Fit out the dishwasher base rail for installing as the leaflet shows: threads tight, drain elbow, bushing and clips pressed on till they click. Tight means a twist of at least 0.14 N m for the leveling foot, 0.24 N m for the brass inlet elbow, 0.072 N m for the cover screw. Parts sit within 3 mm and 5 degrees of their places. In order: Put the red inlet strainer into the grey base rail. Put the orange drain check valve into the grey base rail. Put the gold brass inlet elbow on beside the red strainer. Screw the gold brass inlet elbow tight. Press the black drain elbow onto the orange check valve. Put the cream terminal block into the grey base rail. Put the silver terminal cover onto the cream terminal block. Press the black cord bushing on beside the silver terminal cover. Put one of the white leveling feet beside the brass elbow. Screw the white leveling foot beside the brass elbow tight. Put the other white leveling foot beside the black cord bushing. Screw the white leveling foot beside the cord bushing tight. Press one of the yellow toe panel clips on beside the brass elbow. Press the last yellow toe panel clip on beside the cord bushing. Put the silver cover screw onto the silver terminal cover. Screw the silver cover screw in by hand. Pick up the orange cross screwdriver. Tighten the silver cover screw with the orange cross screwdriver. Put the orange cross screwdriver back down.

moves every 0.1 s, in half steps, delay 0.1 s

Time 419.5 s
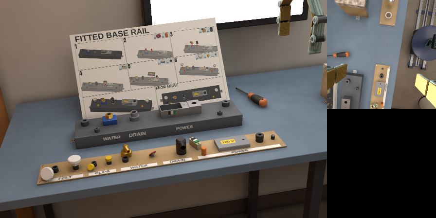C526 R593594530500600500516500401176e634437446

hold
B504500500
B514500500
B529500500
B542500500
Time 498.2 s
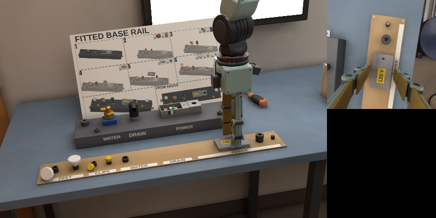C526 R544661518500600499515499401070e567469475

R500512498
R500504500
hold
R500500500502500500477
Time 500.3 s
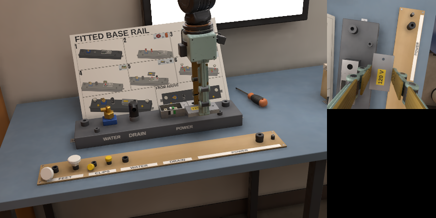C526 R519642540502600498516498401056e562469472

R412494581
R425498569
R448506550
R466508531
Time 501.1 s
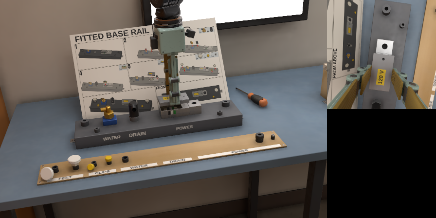C526 R499641558500600500516500401056e551484481

R498516500500500498500
R498530500
R498534502
R500524500
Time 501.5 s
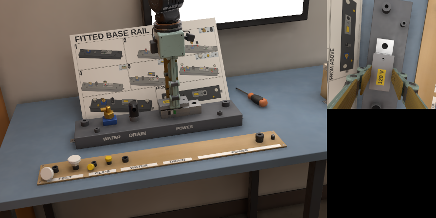C526 R499646558501600500516500401056e550486482

R500518500
R500518500
R500510500
hold
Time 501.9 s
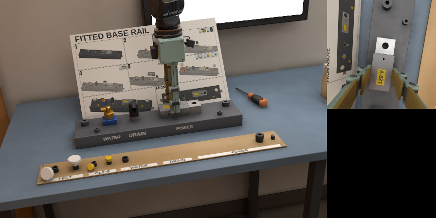C526 R499649558501600500516500401056e549489483

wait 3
R500504500
hold
hold
R500504500500500500510
R500504500500500500509
hold
hold
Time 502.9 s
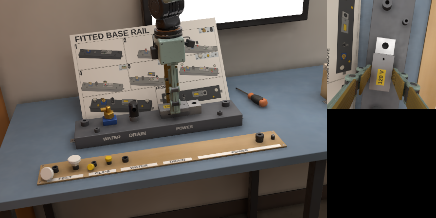C526 R499650558501600500516500401066e549489483

hold
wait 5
R500498500
hold
hold
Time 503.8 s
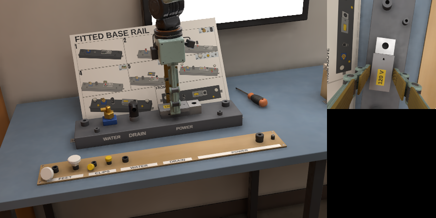C526 R499650558501600500516500401065e549489483

hold
R505478497
R514458493500504500475
R545450475500516500500
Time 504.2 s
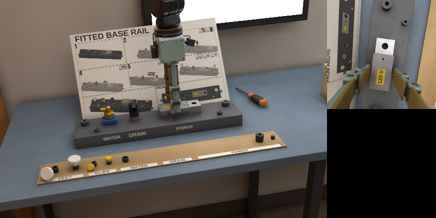C526 R500647558501600500516500401065e550488483

R579464456500526500500
R603480443500534500500
R610490441498536500500
R612498439496538499500
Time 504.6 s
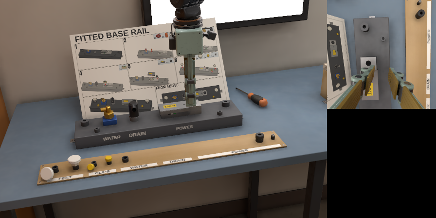C526 R517640548499600502495502400040e559474476

R616498438497538497500
R617498436497538497500
R613502435495538497500
R612506439495538497500
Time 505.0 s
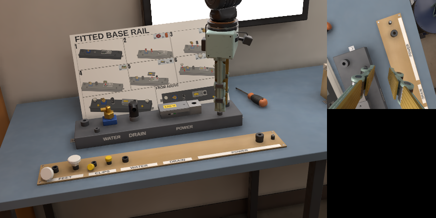C526 R541640535499600502468501405040e573462471

R607512442497536497500
R593526449497530497500
R573540459497524495500
R542544477495514495500
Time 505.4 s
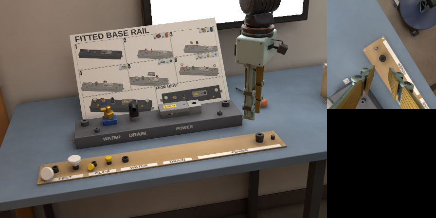C526 R562644523498600502446500416040e585456468

R519536490497506495500
R505520497
R500508498498500498500
hold
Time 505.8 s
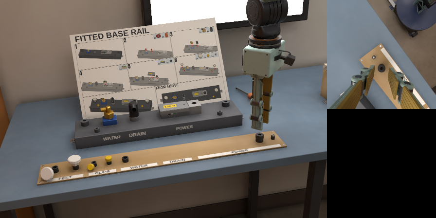C526 R566650521500600500442500419040e585459472

R500500502
hold
hold
R500516500
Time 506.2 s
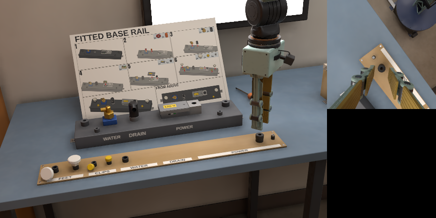C526 R566650521500600500442500418040e585460473

R500532500
R498540502
R498538500
R500532500
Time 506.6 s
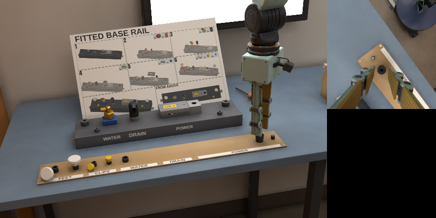C526 R566656521500600499442500419040e584463476

R500524500
R500510498
hold
hold
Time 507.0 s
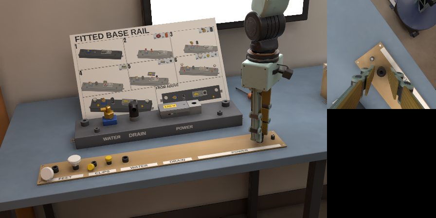C526 R566661521500600500442500419040e582467480

R500500500502500500473
hold
hold
hold
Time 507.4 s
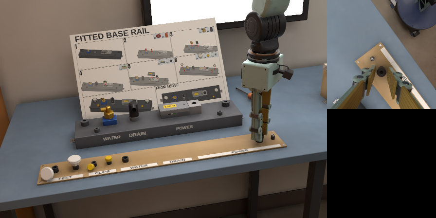C526 R566661521500600501442500419028e582467480

hold
hold
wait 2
R500476502498502500500
R495448505
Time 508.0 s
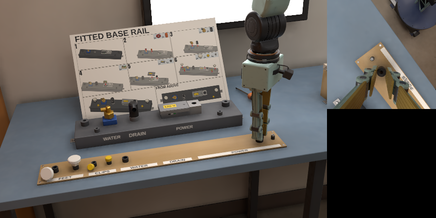C526 R566661521500600501442500419024e582466479

R478426518500510500500
R455422537500520500500
R432436557498532500500
R414454573498540500500
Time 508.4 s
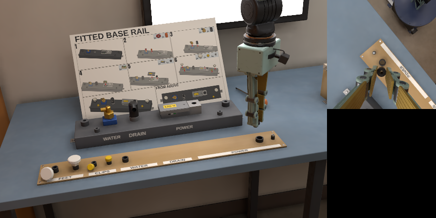C526 R562647525500600501436500423024e583459472

R402474582500544500500
R395482585502546502500
R394486587503548503500
R397490586503548503500
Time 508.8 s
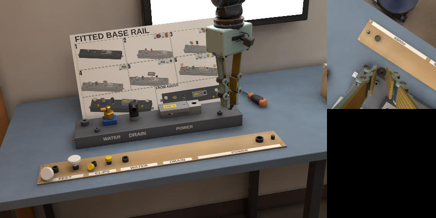C526 R542639541502600498415501447024e574465474

R404492579505542503500
R417498568505536503500
R442504548505526505500
R462510531505516505500
